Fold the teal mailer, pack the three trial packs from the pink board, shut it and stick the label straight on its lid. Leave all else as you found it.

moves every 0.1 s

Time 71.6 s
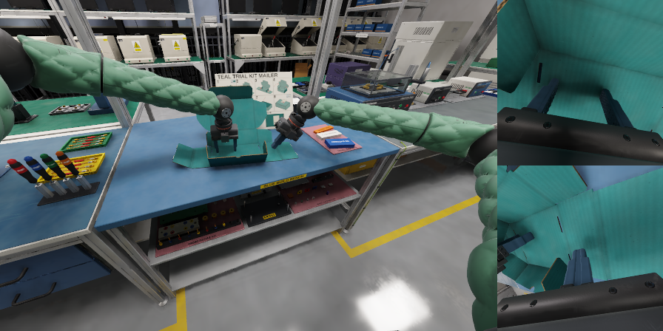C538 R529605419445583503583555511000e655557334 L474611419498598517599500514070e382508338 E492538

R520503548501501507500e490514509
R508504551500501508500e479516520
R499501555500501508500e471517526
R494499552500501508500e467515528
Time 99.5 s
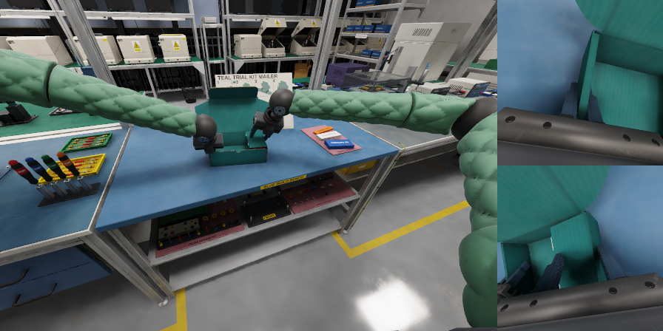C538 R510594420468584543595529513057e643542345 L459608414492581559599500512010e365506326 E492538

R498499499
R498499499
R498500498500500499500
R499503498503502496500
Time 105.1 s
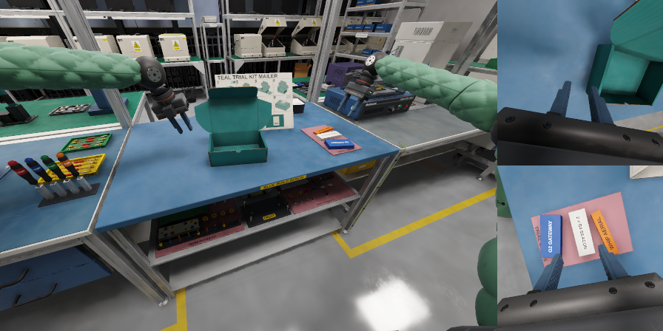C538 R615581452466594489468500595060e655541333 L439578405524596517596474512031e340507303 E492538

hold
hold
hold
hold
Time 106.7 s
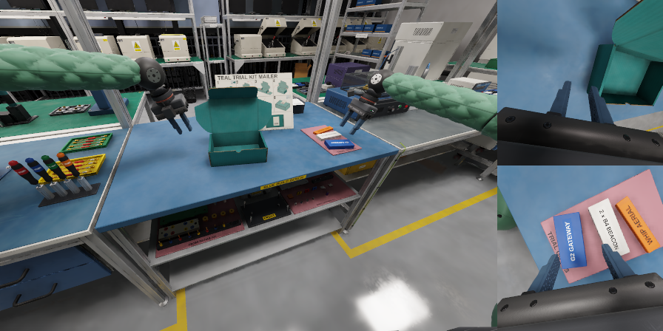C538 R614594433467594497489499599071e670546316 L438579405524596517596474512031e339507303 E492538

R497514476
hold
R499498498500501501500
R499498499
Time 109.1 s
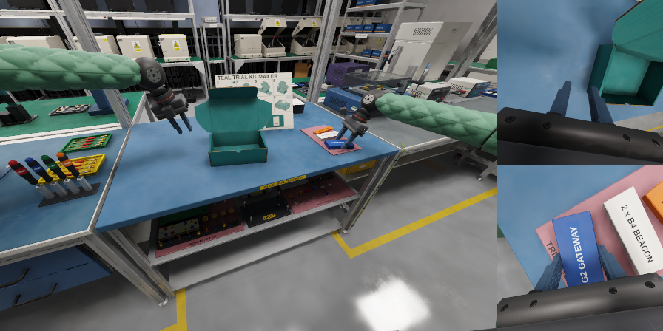C538 R609610429466594498494500600057e673552311 L438579405524596517596474512031e339507303 E492538

hold
hold
hold
R498473499e495493508
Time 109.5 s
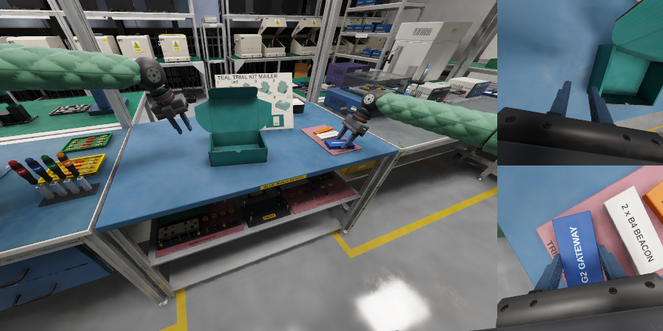C538 R609609429466594498494500600057e673552311 L438579405524596517596474512031e339507303 E492538

R495450498500502500500e495485507
R485447495500507499500
R473462491500514499500
R458475490501522499500
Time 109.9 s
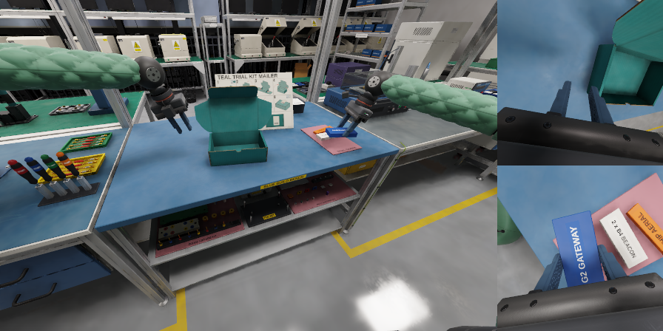C538 R603591427467594502504500600057e673546310 L438578405524596517596474512031e339507303 E492538

R448487487501528499500
R442492485502530499500e494494509
R443492484502530499500e491490513
R442492483502531499500e487488518
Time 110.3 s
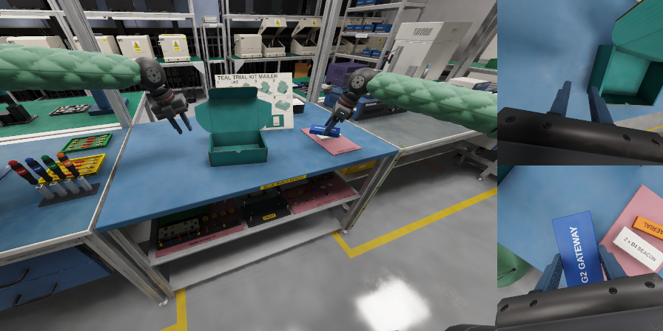C538 R580588422473595517545497589057e672543312 L438579405524596517596474512031e339507303 E492538

R443492483501531500500
R443492484501531500500
R444492484501531499500
R443494484501529499500e466484539
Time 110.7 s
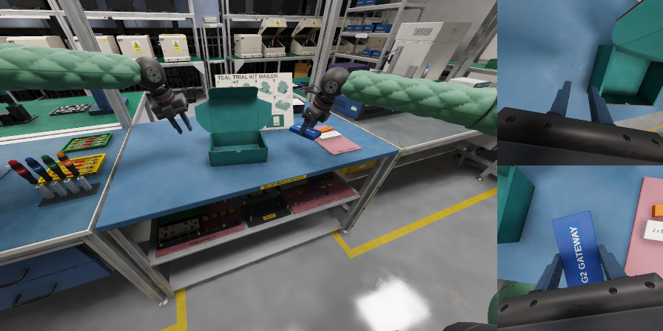C538 R557585415485595529580494560057e665538322 L438579405524596517596474512031e340507303 E492538

R442494486501526500500e461482541
R441495489501522500500e458484542
R440497491500517501500e453488543
R441499495500511502500e452491540
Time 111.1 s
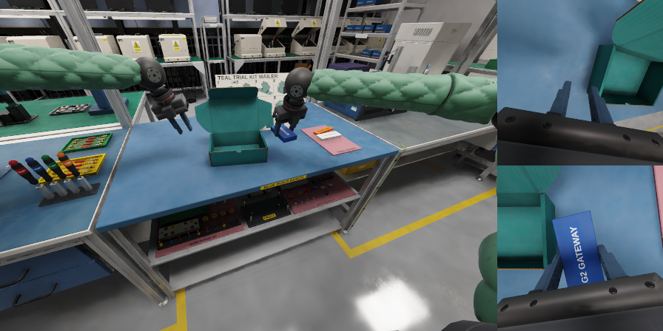C538 R533584411495594533595494531057e649531338 L439579405524596517596474512031e340507303 E492538

R439500498500508502500
R439501499500506502500
R437501499500506502500e445498536
R438500500500506503500e443498533
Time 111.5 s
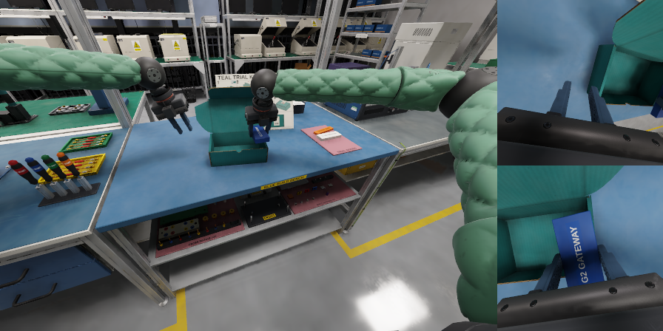C538 R507585411497594533598496521057e628528353 L439579405524596517596474512031e340507303 E492538

R438500500501505503500e442498530
R441503500501505502500e443502527
R445508500500504502500e445505524
R458522502500503502500
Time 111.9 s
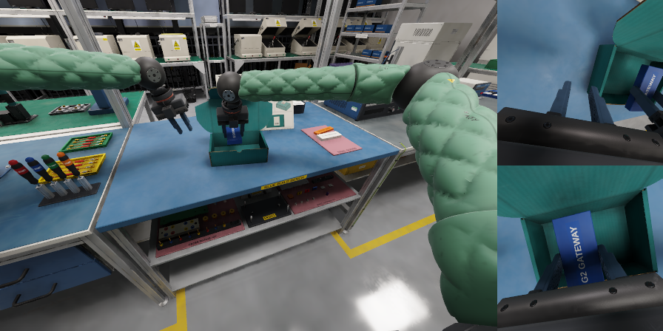C538 R482588411497594533599499513057e606527363 L439579405524596517596474512031e340507303 E492538

R474536503
R489545502
R499544501e490526507
R502534499
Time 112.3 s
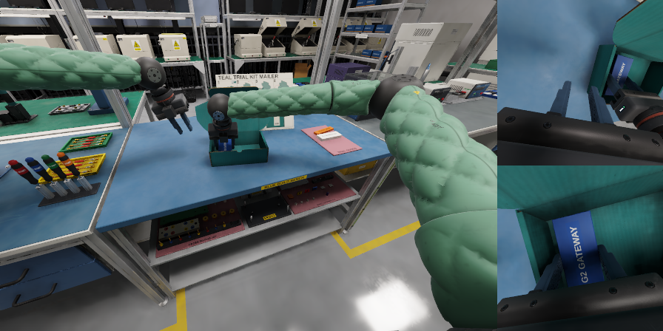C538 R474603413496594533599500512057e599536368 L439579405524596517596474512031e341507303 E492538

R501518498500500500510
R501508498500500500506
hold
hold
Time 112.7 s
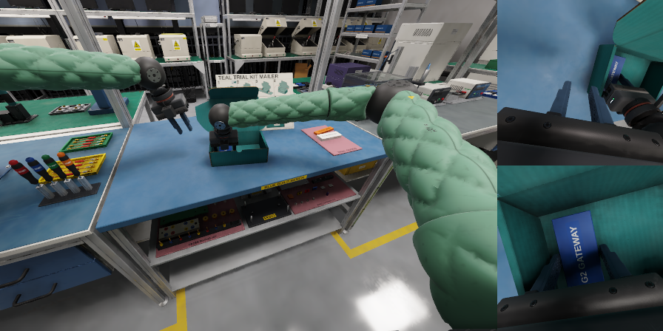C538 R474611412496594534599500512063e599539368 L439579405524596517596474512031e340507303 E492538

hold
hold
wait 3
R502499499
R503499499
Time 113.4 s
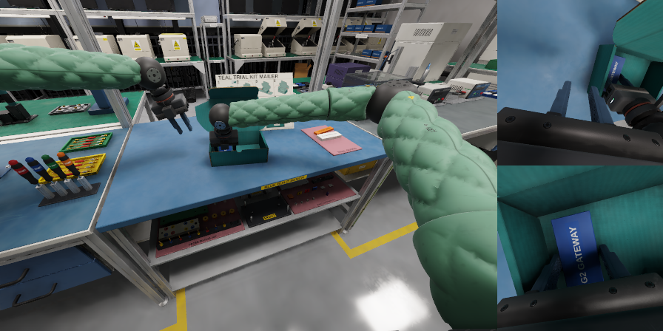C538 R474611412496594534599500512063e599539368 L439579405524596517596474512031e340507303 E492538

hold
hold
hold
R501474498
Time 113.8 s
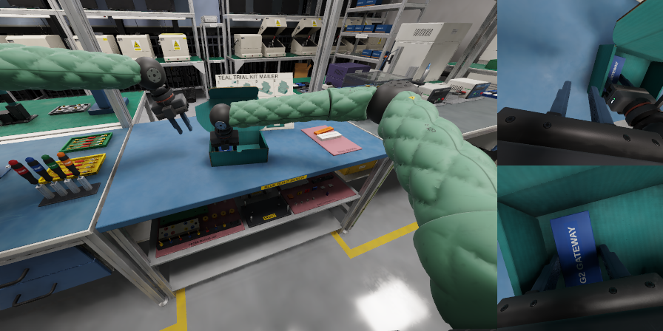C538 R475611412496594534599500512063e599539368 L439579405524596517596474512031e340507303 E492538

R502450497500500500476e499478497
R507441496e505473494
R516450496500498499500e513480492
R534467499500496499500e528490488
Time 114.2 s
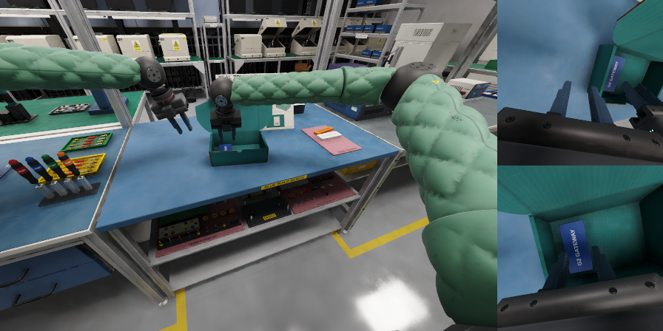C538 R479589411496594534599499514039e603528365 L439579405524596517596474512031e341507303 E492538

R550482501500495498500
R560491501500494498500
R561492500500493498500e547507478
R559493500501493497500e545504476
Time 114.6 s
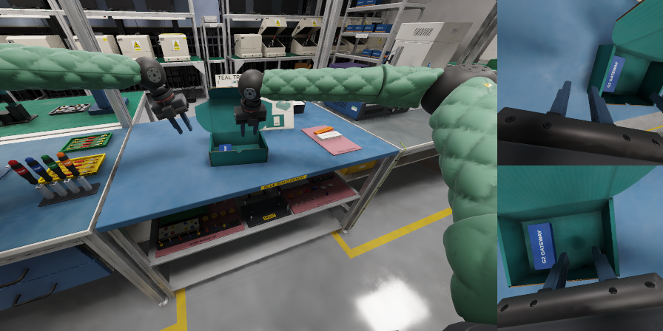C538 R500586412496594534598497522039e623528356 L439579405524596517596474512031e340507303 E492538

R560492501501494497500e546504473
R559493501500494497500e543508473
R560493503500492497500e542509471
R558495507500489498500e539512471
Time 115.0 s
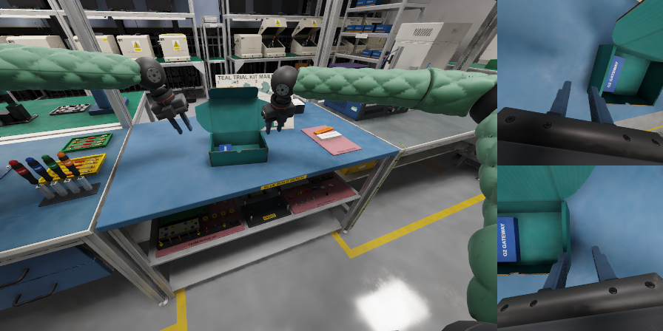C538 R528583413495594534594492534039e643529343 L439579405524596517596474512031e340507303 E492538

R555497512499486499500e534513473
R551500520499481499500e529514476
R548502527499476499500e522514481
R545504532499472500500e515515487
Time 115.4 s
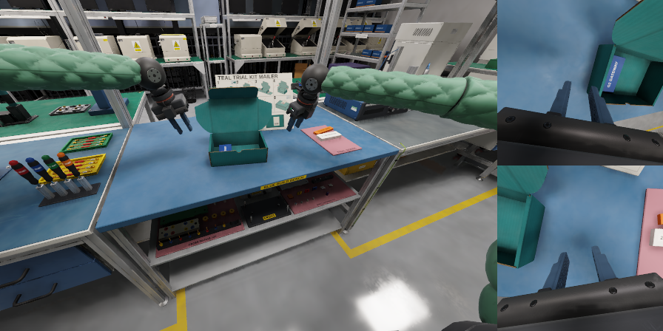C538 R547583421488594531582492556039e657534331 L438579405524596517596474512031e340507304 E492538

R543504535498469501500
R543503535499469501500
R544504535499469501500
R544505535499469500500e492511511
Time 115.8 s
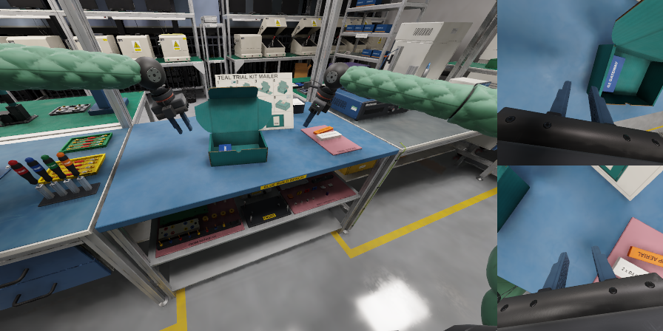C538 R568586438473595518545496589039e661540327 L438579405524596517596474512031e340507303 E492538

R542505534499469500500e486508517
R544504535499468500500e481508522
R544504534499469501500e477508525
R544503534499469501500
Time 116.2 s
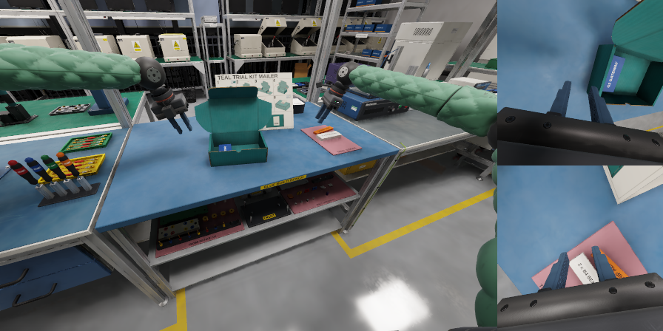C538 R587589453467594502501499600039e656543333 L438579405524596517596474512031e339507303 E492538

R544504533499469500500
R545504534499469500500
R541505531499471500500e449505540
R528510522500478499500e455505534
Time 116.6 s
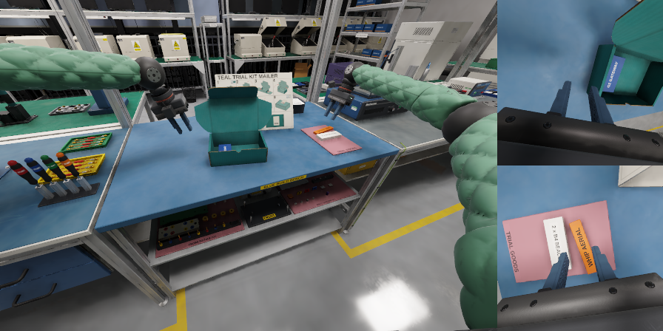C538 R606592467468594485458500591039e641545346 L438579405524596517596474512031e339507303 E492538

R513516510500487499500e467508525
R505512502500493499500
hold
R499498499501500499500
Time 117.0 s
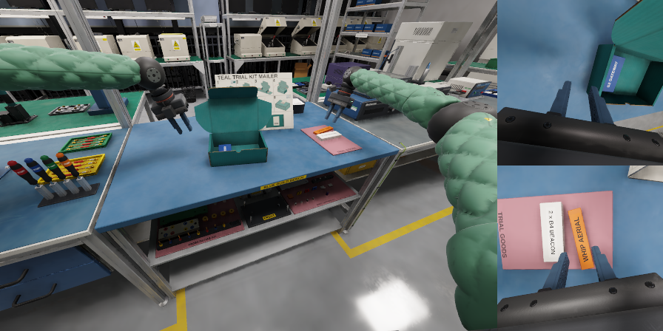C538 R608596468470594483450500587039e635547350 L438579405524596517596474512031e339507303 E492538

hold
hold
hold
hold
R498497498
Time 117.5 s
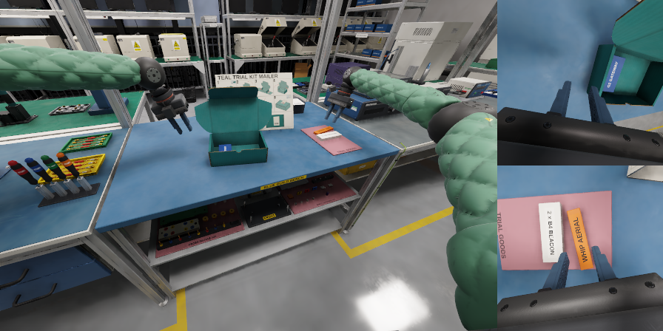C538 R608597468470594483451500587039e636547350 L438579405524596517596474512031e339507303 E492538

R497497498
hold
hold
hold
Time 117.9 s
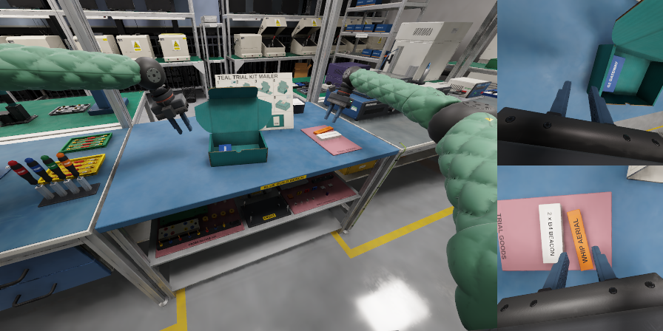C538 R608596468470594483451500587039e636547350 L438579405524596517596474512031e339507303 E492538

R497504498
R494511497500499500500
R493515496
R492515496500499500500
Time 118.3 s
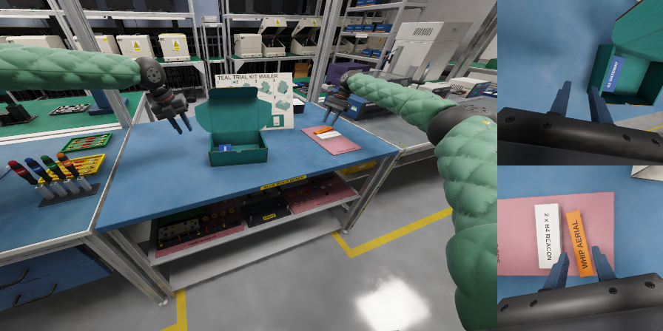C538 R606601468470594483450500587039e636549350 L438579405524596517596474512031e339507303 E492538

R493515495
R493514495
R495513496
R495511496
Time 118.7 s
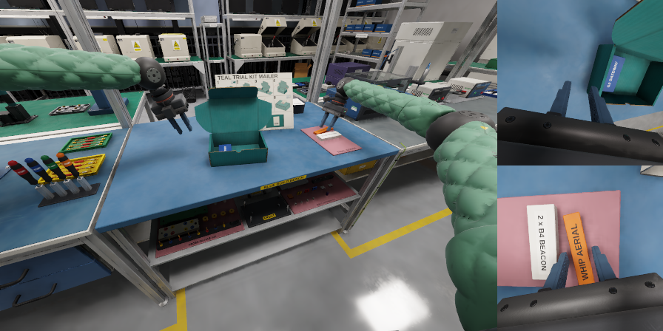C538 R603609466471594482450500586039e637552350 L438579405524596517596474512031e339507303 E492538

R497506497
hold
hold
hold
R500498499500500500477
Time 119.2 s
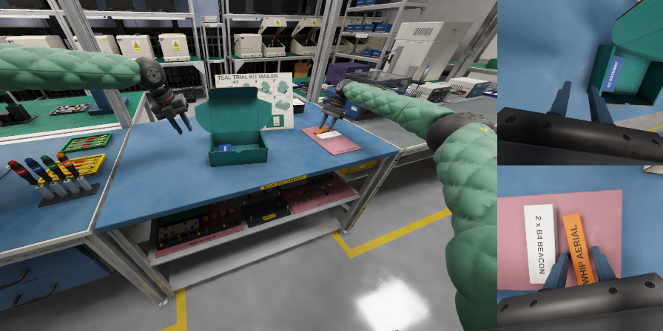C538 R603610466470594483450500586039e637553349 L438579405524596517596474512031e339507303 E492538

hold
hold
hold
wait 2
R498474498e490490505
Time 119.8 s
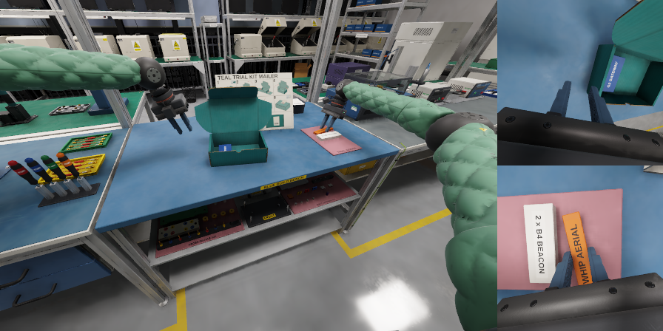C538 R603610466470594482450500586026e637553349 L438579405524596517596474512031e339507303 E492538

R497451496501502500500e493481506
R490447490501507500500e502483498
R481462483500514500500e510489491
R471476475501522500500
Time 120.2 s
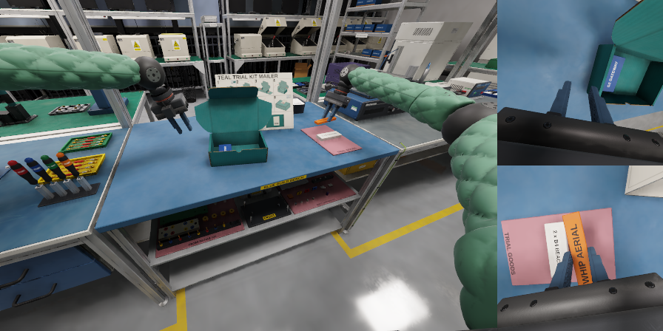C538 R599592463469594487459500591026e642545345 L438579405524596517596474512031e340507303 E492538

R464489469501528500500
R460493466501531500500
R460494466501531500500e520499481
R460494465501531500500e517495482
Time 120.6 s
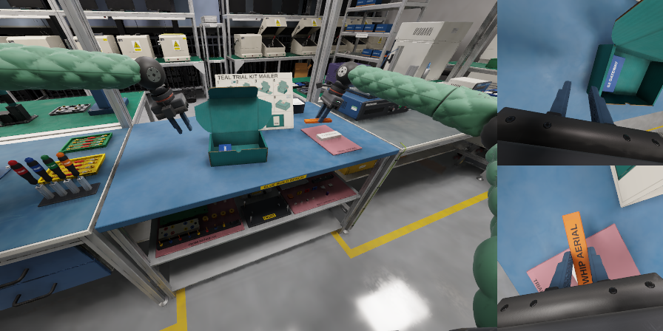C538 R583589450468595502501498600026e655544333 L438579405524596517596474512031e339507303 E492538

R460494464501531500500
R460494464501531500500
R460494464501531500500
R461495464501532500500e501493498
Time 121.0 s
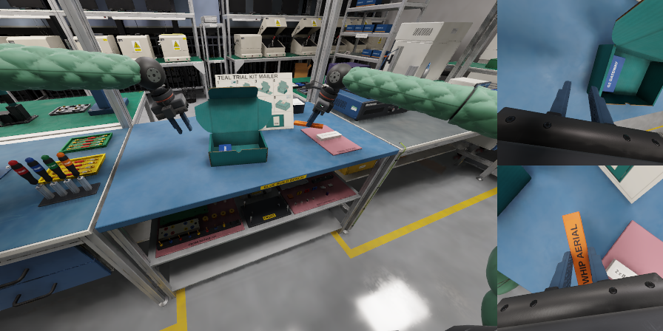C538 R569587437472595516540496592026e661541326 L438579405524596517596474512031e340507303 E492538

R462495465501531500500e496490503
R460494464502532500500e491488508
R462495465501531500500
R460494468501529500500
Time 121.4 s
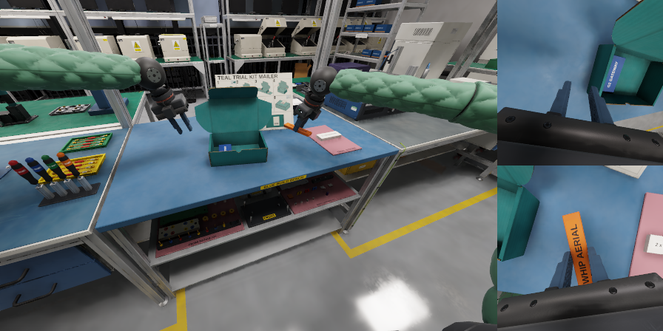C538 R553585423483594529577494564026e660536327 L438579405524596517596474512031e340507303 E492538

R458496472500526500500
R453497479500521501500e467489531
R450498486500517501500e463488533
R445499492500513502500e455490537
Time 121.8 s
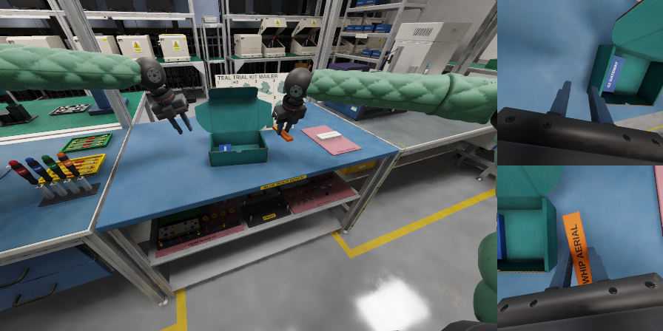C538 R532584412495594534595494531026e649531338 L438579405524596517596474512031e340507303 E492538

R442501497500510502500e451494538
R441501501500508503500e450496536
R441502502500507503500e446498535
R442505502500507503500e447501532
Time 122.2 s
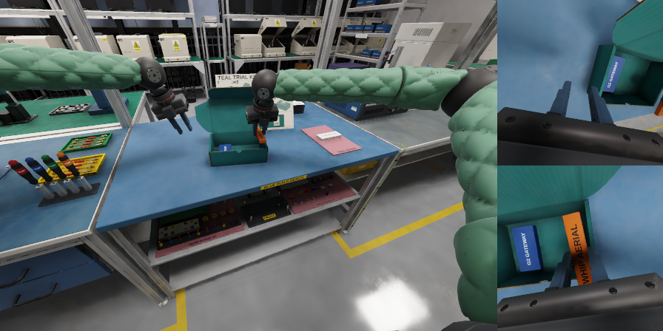C538 R508586412496594534598497518026e629527352 L439579405524596517596474512031e340507303 E492538

R444510503500506503500e446505530
R458523504e459513523
R474537503500501501500e473521517
R491545502e486526511
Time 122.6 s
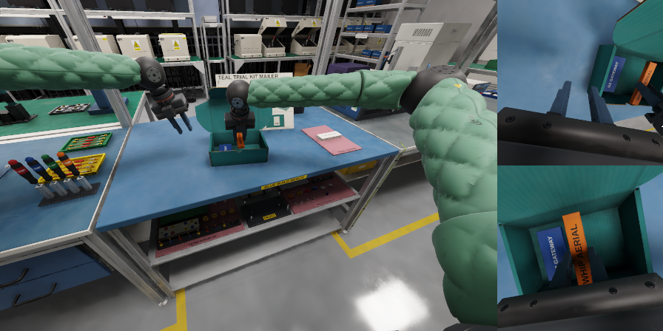C538 R491593414496594534599499512026e613530361 L439579405524596517596474512031e341507303 E492538

R499545500e492527508
R501532499e496521505
R501519499500500500510
R500508499500500500508
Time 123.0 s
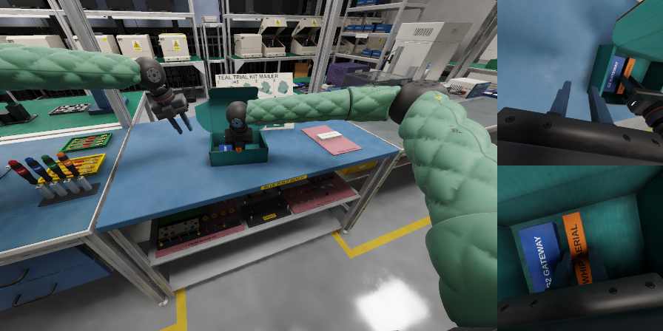C538 R489610414496594534599500512026e611538363 L439579405524596517596474512031e340507303 E492538

hold
hold
hold
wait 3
R502499499
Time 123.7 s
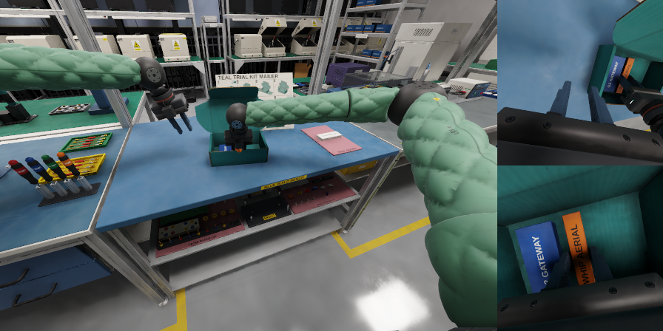C538 R489611414496594534599500512034e611538363 L439579405524596517596474512031e340507303 E492538

R503499499
hold
hold
hold
R501473498
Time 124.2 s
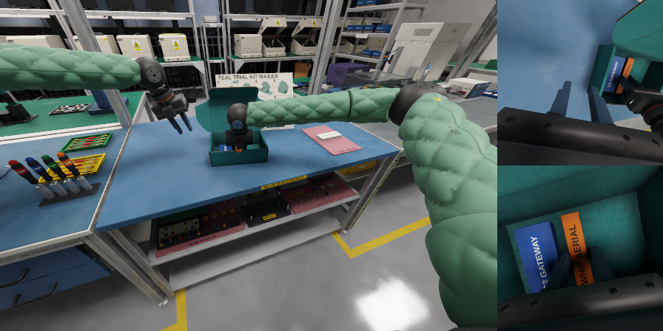C538 R489611414496594534599500512034e612538363 L439579405524596517596474512031e340507303 E492538

R502449497500500500525e500480497
R507442496501499500500e507475493
R517451496500498499500e512481491
R535466498500495498500e527491485
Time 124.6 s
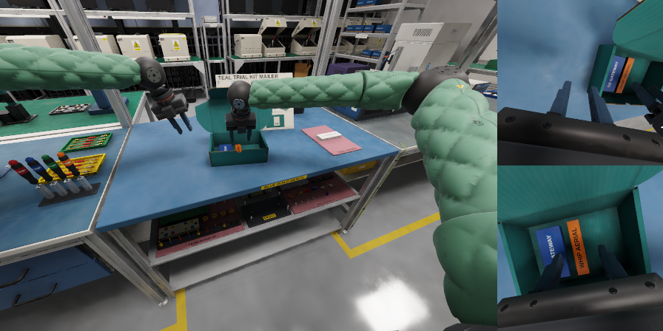C538 R493591413496594535599499514059e616529360 L439579405524596517596474512031e340507303 E492538

R550480499500493498500e540499479
R559490499500492497500e546504475
R561491499500491497500e544505473
R561491499500491497500e545507470
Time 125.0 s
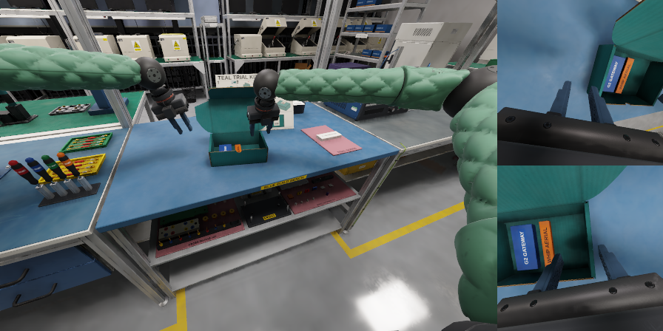C538 R515585413495594534597495525059e635528348 L439579405524596517596474512031e340507303 E492538

R560492501501490497500e543509469
R559494506500486497500e539512470
R557497511499482498500e535514471
R553501518499478499500e530516474
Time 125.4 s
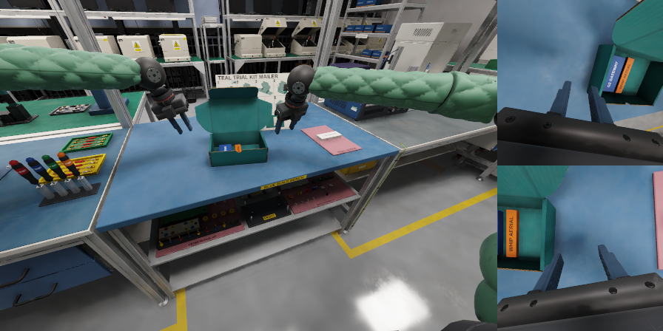C538 R540583416492594533589492544059e653532334 L439579405524596517596474512031e340507303 E492538

R552503523499474500500e525516477
R551505526499471500500
R548505527499470501500
R550505528499469501500
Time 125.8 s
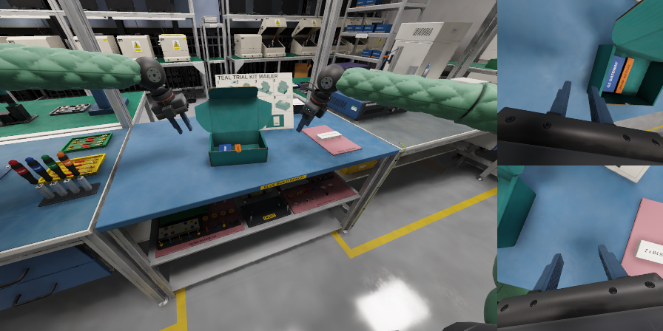C538 R561585426479594525565494576059e663538324 L438579405524596517596474512031e340507303 E492538

R550505528499469501500e501511501
R549505527499469500500e497508505
R550505527499468500500e492508511
R550505526499469500500e488509516
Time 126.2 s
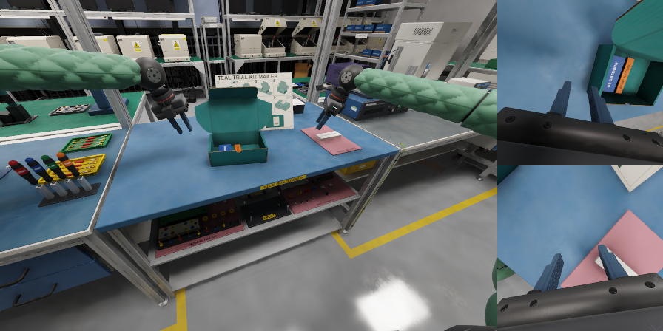C538 R580588437470595513530497595059e664542323 L438579405524596517596474512031e339507303 E492538

R550505527499469501500e483507521
R551505527499468501500
R548506524499470500500
R533512517499478500500
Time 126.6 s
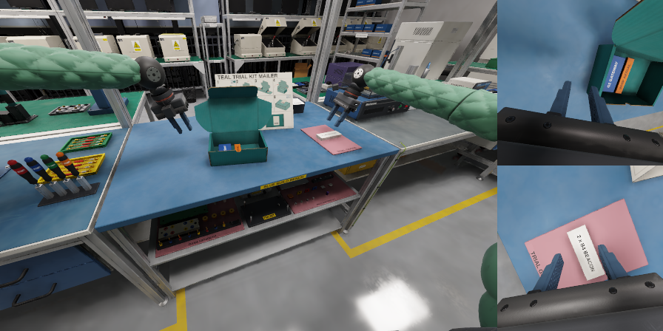C538 R604591450466594494479499598059e658545330 L438578405524596517596474512031e339507303 E492538

R516517509500486499500
R505512502
R501502500501498499500
R499498499
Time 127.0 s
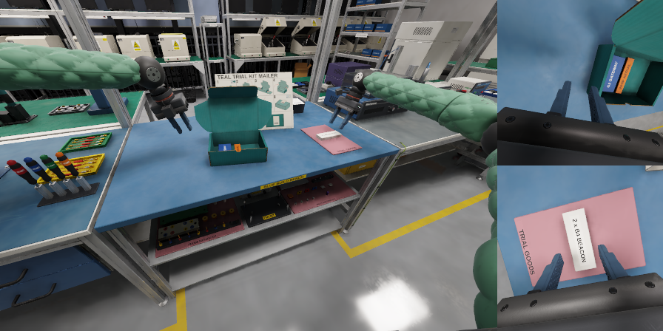C538 R609596452467594489467499594059e655547333 L438578405524596517596474512031e339507303 E492538

hold
hold
hold
R498498499
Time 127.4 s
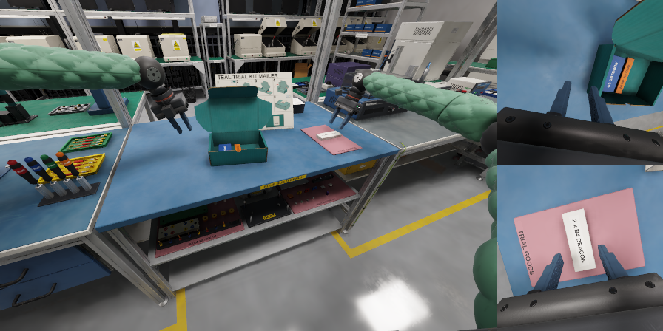C538 R609596452468594489467499594059e655547334 L438578405524596517596474512031e339507303 E492538

R497498499
hold
hold
hold
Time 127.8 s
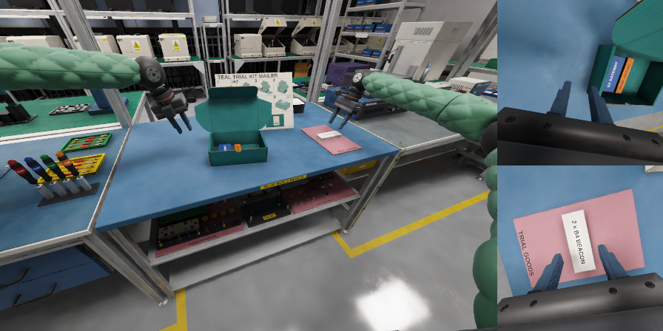C538 R608596452468594489467499594059e655547334 L438578405524596517596474512031e339507303 E492538

R496510496499500500500e493503507
R493521494
R492522495
R493518496
